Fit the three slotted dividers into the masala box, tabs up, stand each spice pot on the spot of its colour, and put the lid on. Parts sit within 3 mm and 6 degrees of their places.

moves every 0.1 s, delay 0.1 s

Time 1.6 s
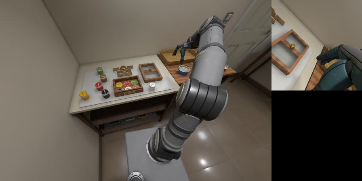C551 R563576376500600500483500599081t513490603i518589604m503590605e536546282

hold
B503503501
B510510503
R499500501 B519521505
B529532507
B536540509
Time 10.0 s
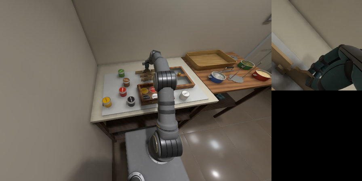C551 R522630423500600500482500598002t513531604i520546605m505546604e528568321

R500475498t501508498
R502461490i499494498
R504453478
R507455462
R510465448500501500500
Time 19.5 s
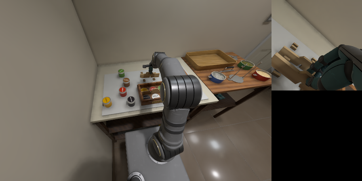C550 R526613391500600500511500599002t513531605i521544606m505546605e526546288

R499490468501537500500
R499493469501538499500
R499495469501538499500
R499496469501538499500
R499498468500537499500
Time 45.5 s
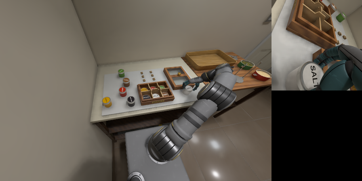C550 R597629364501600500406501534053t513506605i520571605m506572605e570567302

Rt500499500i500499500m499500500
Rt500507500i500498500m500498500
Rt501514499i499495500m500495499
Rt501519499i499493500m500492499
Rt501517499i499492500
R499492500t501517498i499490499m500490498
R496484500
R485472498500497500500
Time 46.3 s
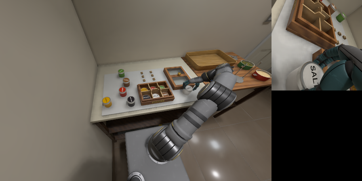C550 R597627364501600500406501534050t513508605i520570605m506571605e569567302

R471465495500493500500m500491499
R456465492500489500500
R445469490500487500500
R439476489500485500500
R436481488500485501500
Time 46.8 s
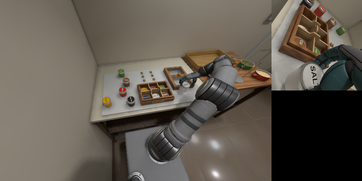C550 R580615361501600500402501521050t513507605i520570605m506571605e559556297

R435486488500484501500
R434489488499484501500
R434492488499484500500
R434494488499484500500
R436497488500485500500
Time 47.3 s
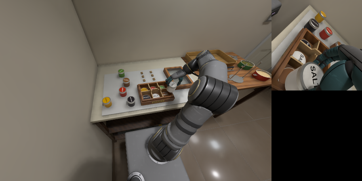C550 R551610355501600500400501496050t513507605i520570605m506571605e546549290

R441499489500486501500
R454502491500489501500
R467503494499491501500
R482503497
hold
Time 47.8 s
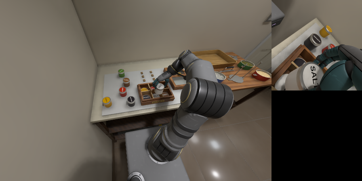C550 R535611352500600500402500483050t513507605i520570605m506571605e540546286

hold
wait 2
Rt500518498i500492500
hold
R501499501
hold
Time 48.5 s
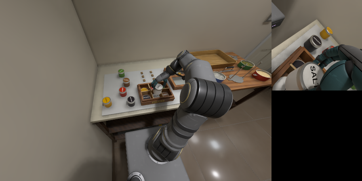C550 R535611352500600500402500482050t512507605i521570606m506571605e540546287

hold
hold
R501505499
R501512499
R501521499
R500527500
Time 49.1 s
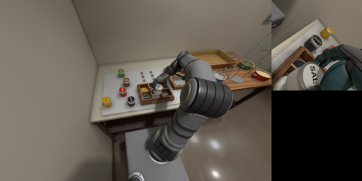C550 R535614352500600500402500482050t512507605i521570606m506571605e540547287

R500530500
R500529500
R500524500
R500517500t501513499i499494500m500493499
Rt500505500i500498500m500498500
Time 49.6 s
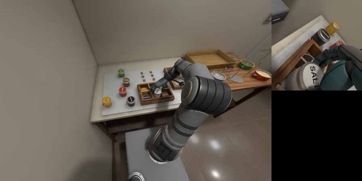C550 R535624351500600500402500482050t512507605i521570606m506571605e542548290

R500504500t500499500i500501500m500501500
Rt500499500i500501500m500501500
Rt500498500i500502500m500502500
Rt500498500i500503500m500502500
Rt500496500i500505500m500505500
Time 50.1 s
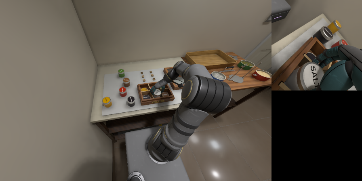C550 R535626351500600500402500482056t512504605i521573606m506574606e542548290

Rm500504500
Rt501498500
Ri499501500
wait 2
R500491501
R499484501t500497500i500502500m499502500
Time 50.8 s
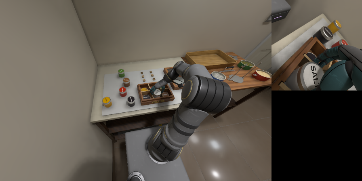C550 R535626351500600500402500482062t513502605i520577606m506577606e542548290

R490478502501501500500
R477478503500502500500t500498500
R460482506500503500500
R446488508500504500500
R437494509500505500500
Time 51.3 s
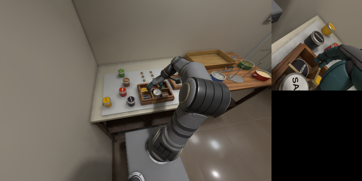C550 R522618353501600500401501486067t512499605i520579606m505579606e538546287

R433498509500506500500
R433501509500506500500
R433503510500506501500
R433505510500505501500
R433507510500505501500
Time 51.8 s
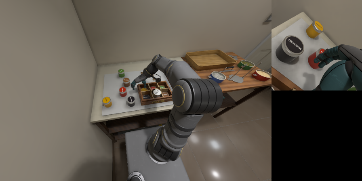C550 R497618356501600500400501493067t512499605i520579606m505579606e534547289

R435508509501505501500
R440509508501505501500
R452509507501504501500
R467509505500503500500
R482506504
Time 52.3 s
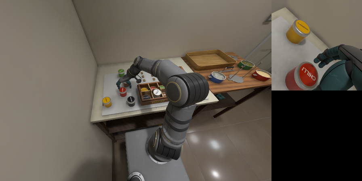C550 R474622359501600500400501499067t512499605i520579606m505579606e532549296

hold
R498501501
hold
hold
R501506500
R501513499501500501500t500502500i500499500m500499500
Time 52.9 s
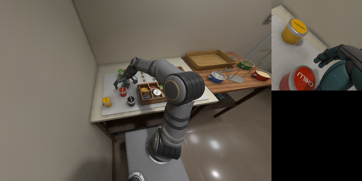C550 R472623360501600500400501500067t512499605i520579606m505579606e532550297

R501518499t500504501m500498500
R501517499t500502500
R501512500t500504500i500497500m500495500
Ri500497500
Rt500503500i500497500m500495500
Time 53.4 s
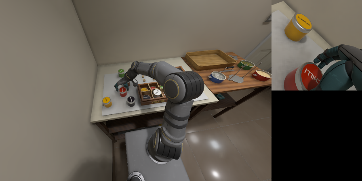C550 R473629359500600501400500500060t513503605i520577606m505576606e532550299

Rt500503500i500497500m500495500
Rt500504500i500497500m500495500
Ri500497500m501495500
Rt500499500i500496500m501500500
Rt500498500
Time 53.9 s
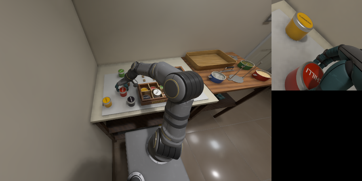C550 R473629359500600501400500500054t513505605i520571606m506571606e532550299

Ri500496500
Rt500503500i500500499m500498499
Rt500510500i500497500m499495499
Rt501516499i500495499m499492498
Rt501517499i499493500m500492499
R500498501t501517498i499491499m500490498
R501490501
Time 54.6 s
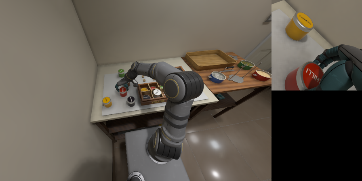C550 R473629359500600501400500500050t513507605i520570605m505570605e532550299

R505480501
R519468503
R536462506
R552463509
R563469511
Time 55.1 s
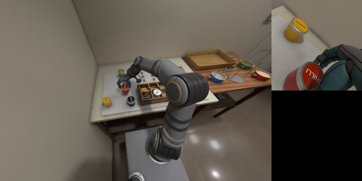C550 R482618361500600501400500500050t513507604i520569605m505570605e533548293

R568477511
R571482512
R572487512499500499500
R573491512
R572495512
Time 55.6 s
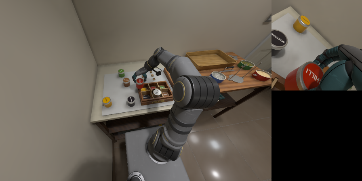C550 R510610366500600501400500500050t513507604i520569605m505570605e538548292

R568498511t499517499
R555501509
R540503506
R523503504
hold
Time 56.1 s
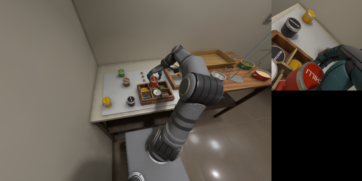C551 R531611369500600500400500500050t512506605i520569605m505570605e544551297

hold
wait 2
Rt502517499
hold
R499500500
hold
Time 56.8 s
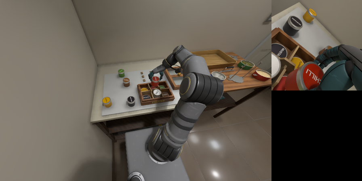C550 R532611369500600500400500500050t512506605i520569605m505569605e544551297

hold
R500499500
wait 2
R500505500
R500512499
R500522499e506503502
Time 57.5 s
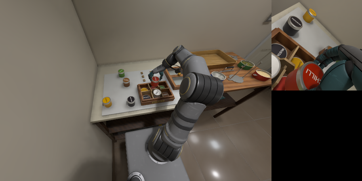C550 R531612369500600500400500500050t513506605i520569605m505569605e544551297

R500528500
R500531500
R500529501
R500524500
R500517500t500513499i499494500m500493499
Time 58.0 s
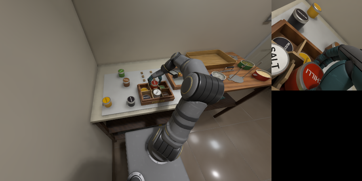C551 R531624369500600500400500500050t513506605i520569605m505569605e547552299

Rt500504500i500498500m500498500
Rt500499500i500501500m500501500
Rt500499500i500501500m500501500
Rt500499500i500502500m500502500
Rt500498500i500503500m500503500
Rt500496500i500504500m500504500
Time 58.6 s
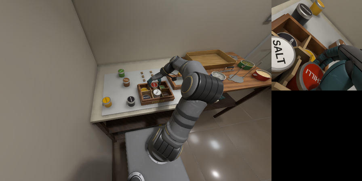C550 R531626369500600500400500500056t512503605i520572605m505572605e547553300

hold
Rt500499500i500504500m500504500
hold
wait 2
R500492501
R499484500t500498500i500503500m500502500
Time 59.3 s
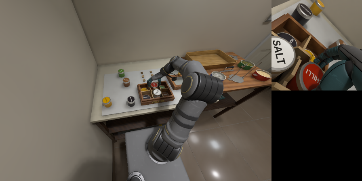C550 R531626369500600500400500500063t512501605i520577605m505577605e547553299

R491478494500502500500
R481477486500505500500i500502500
R466482476500508500500
R455488468500511500500
R447495463500512500500
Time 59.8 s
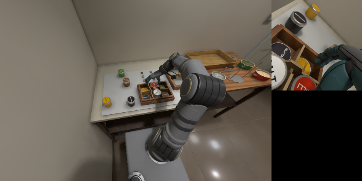C551 R524618364501600500400501505067t512499605i520579605m505579605e540548290

R445500460500513501500
R445504460500513501500
R445507460499513501500
R448509462499513500500
R451511465499512500500
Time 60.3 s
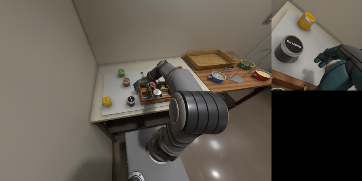C550 R502619348500600500403500523067t512499605i520579605m505579605e525544270

R462511472500509500500
R473510481500506501500
R486506490
R494503496
hold
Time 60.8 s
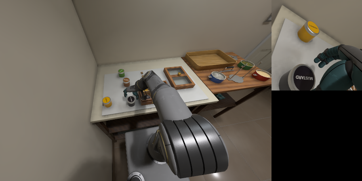C550 R489623339500600500406500534067t512499605i520579605m505579605e521546261

R500500501500500500500
hold
hold
R501506501
R501512501t500502500i500499500m500499500
R501517500t501504500i500498500m500498500
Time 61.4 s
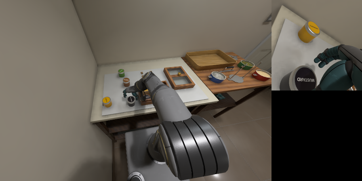C550 R489625339500600500406500534066t512500605i520579605m505578605e521546261

R501517500t500501500
R501512500t500504500i500495500m500495500
Rt500504500i500495500m500495500
Ri500495500m500495500
Rt500504500i500495500m500495500
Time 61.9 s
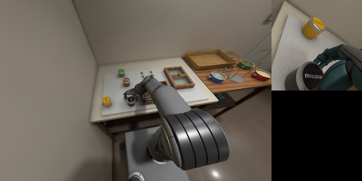C550 R489629338500600500406500534055t513505605i520573605m505573605e522545264

Rt500504500i500495500m500495500
Rt500499500i500495500m501500500
Rt500505500i500498500m500498500
Rt501512499i499496500m500496499
Rt501519499i499494500m499492499
R500498501t501517499i499493500
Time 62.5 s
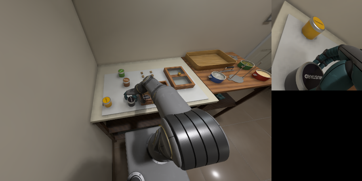C550 R489629338500600500406500534051t513507605i520571605m505571605e522545264

R500490501t501517498i499490499m500491498
R502480502500501500500e491502489
R510464504500505500500e487505481
R521453508500509500500t500517498m500491499e484506479
R536452513499516500500
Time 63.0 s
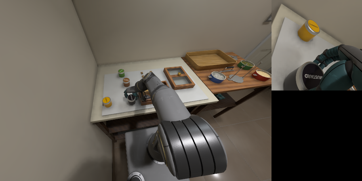C550 R491620339500600500407500538050t513507604i520570605m505570605e519546259

R549460518499521500500
R557475521499525500500
R559488521500526500500
R549499518500522500500
R536504513500516500500
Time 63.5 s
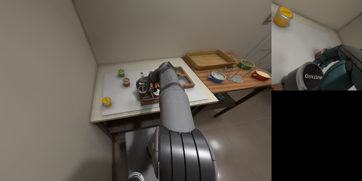C550 R514610347500600500426500567050t512507604i520570605m505570605e517547258

R520505507500509499500
R509503504
hold
hold
hold
R500506501
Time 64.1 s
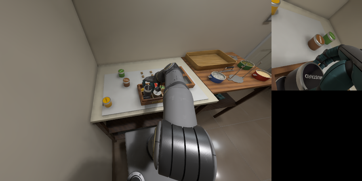C550 R517611349500600500429500571050t512507604i520570605m505570605e517547259

R500513501
R500522501
R500528501e504498508
R500531500e505498510
R500530500e506498511
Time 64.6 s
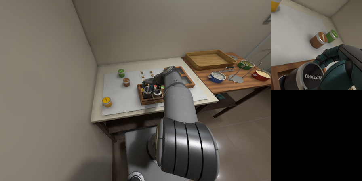C550 R517618349501600500429500571050t512507604i520570605m505570605e519546262

R500524500e506498509
R500517501t500513499i499493500m501494499
Rt500504500i500498500m500498500
Rt500499500i500501500m500501500
Rt500499500i500501500m500501500
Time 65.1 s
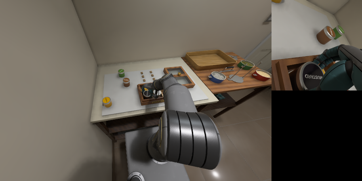C550 R517626349500600500429500571052t512506604i520570605m505570605e521545264

Rt500499500i500502500m500502500
Rt500498500i500503500m500503500
Rt500496500i500506500m500505500
Ri500505500
Rt500498500i500503500m500503500
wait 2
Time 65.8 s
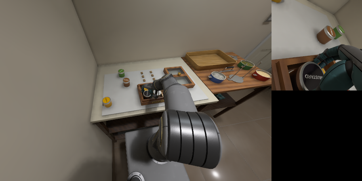C550 R517626349501600500429500571062t512502604i520577605m505576605e521545264

Rt500501500
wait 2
R500492500
R498483500t500498500i500502500m500503500
R487477498
R471477496
R452483493
R439489490e484509477
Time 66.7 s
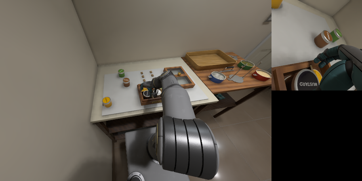C550 R509619348501600500429501571066t512500604i520579605m505579605e517547258

R431495489e486509479
R428499488e493506484
R427502488e500503491
R427503488e501501497
R427505488e497500502
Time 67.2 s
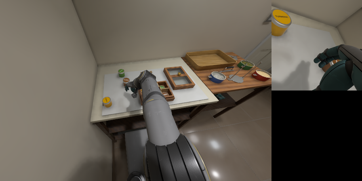C550 R484618343501600500430501571066t512500604i520579605m505579605e514549252

R427506488e491501506
R429508489e486502509
R434509489e481504510
R446510492
R461509494
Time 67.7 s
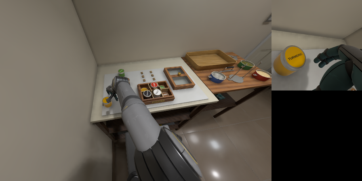C550 R452621337501600500429501571066t512500604i520579605m505579605e508550255

R478506498
R491503500
hold
R501500501500500501500
hold
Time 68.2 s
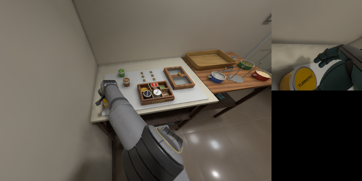C550 R447623337501600500429501571066t512500604i520579605m505579605e505551256

hold
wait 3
R502499501
hold
hold
hold
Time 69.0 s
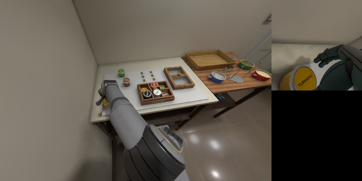C550 R447623337500600500429500571066t512500604i520579605m505579605e506551256

hold
R501506501
R501512501t500501500
R501516501t501505501i500498500m500498500
R501516500t500503500
R501511500t500505500i500495500m500495500
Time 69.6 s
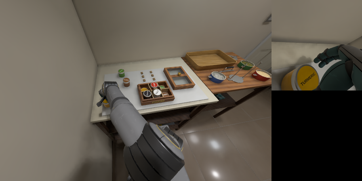C550 R447627337500600500429500571064t513502605i520578605m505579605e505551258

Ri500495500m500495500
Rt500504500i500495500m500495500
Rt500504500i500495500m500495500
Rt500504500i500495500m500495500
Rt500499500i500501500m500495500
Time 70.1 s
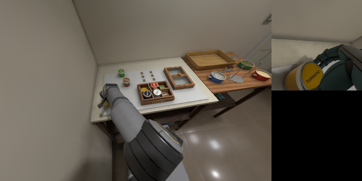C550 R447629337500600500429500571053t513506605i520571605m505571605e505551259

Rt500505500i500498500m500498500
Rt501513499i499495500m500496499
Rt501519498i499492499m500494498
R501499501
R504493502t501518498i499490499m500491498
R509487505
R523481511
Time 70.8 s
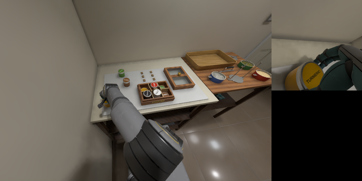C550 R448627337500600500429500571050t513508604i520571605m505571605e506550259

R538478518500501500500m500491499
R553478524500502500500
R561479527500503500500
R565481529
R566483529500503500500e511496505
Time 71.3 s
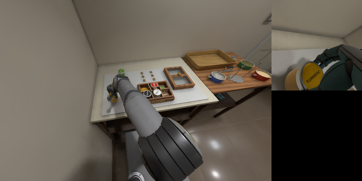C550 R465620345500600500431500572050t513508604i520571605m505571605e514547260

R567484530e509496509
R567485529500503500500e508496512
R567486529e511496517
R567487529500503499500
R566488529
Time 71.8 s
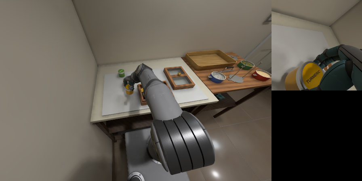C550 R491614357499600500433499574050t513508604i520571605m505571605e519546265

R562490528500503499500
R551495523
R537498517
R521500510500501500500
hold
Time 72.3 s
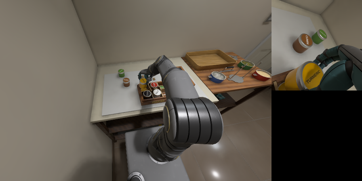C550 R513611366500600500435500576050t513508604i520571605m505571605e526544273

R503500501
hold
Rt500517498
hold
hold
